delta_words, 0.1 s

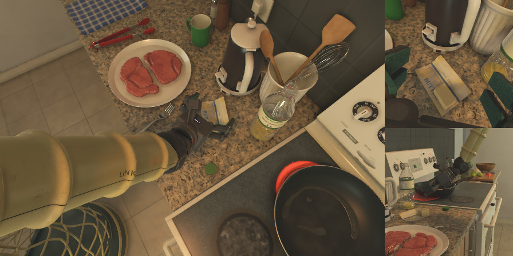R 39 540 277, 47 56 69, 78 10 -62, 112. Camera 664, -3 92 39, 100 3 0

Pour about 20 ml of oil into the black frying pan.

R right 32 up 8 near 31 tipaway 3 cw 2 tipright 5
